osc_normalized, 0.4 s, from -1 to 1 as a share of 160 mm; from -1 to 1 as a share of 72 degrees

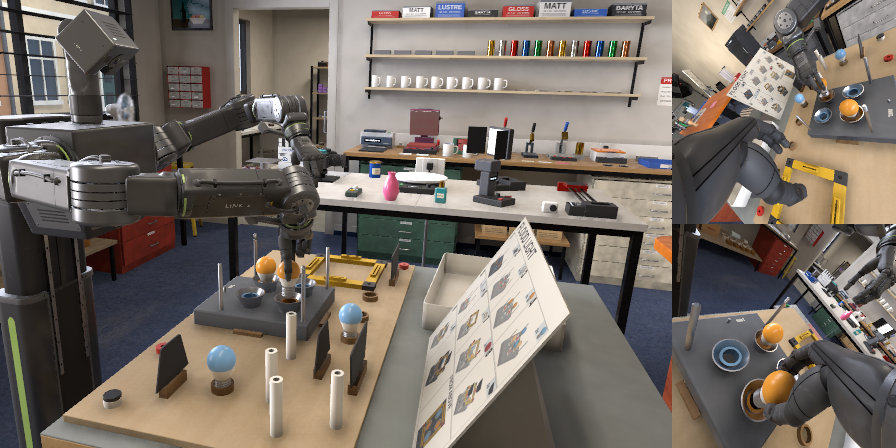R 548 -78 130, 0 -1 -100, -33 95 -1, 37, tips 13 14 104, 20 63 105, 5 63 105, -8 36 47, -18 35 43. L 490 195 249, 0 0 -100, -73 68 0, 49, tips 13 -9 104, 20 -70 105, 5 -70 106, -8 -34 55, -18 -32 50. Base. Camera 860 -964 476, -23 94 -26, 97 25 3

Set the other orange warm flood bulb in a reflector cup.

[0.007, 0.004, -0.006, 0.000, 0.000, 0.000, 0.46, 0.000, 0.000, 0.000, 0.000, 0.000, 0.000, 0.000, 0.000, 0.000, 0.000, 0.000, 0.000, 0.000, 0.000, 0.000, 0.000, 0.000, 0.000, 0.000, 0.000, 0.000, -0.23, 0.000, 0.000, 0.000, 0.000, 0.000, 0.000, 0.000, 0.000, 0.000, 0.000, 0.000, 0.000, 0.000, 0.000, 0.000, 0.000, 0.000, 0.000]
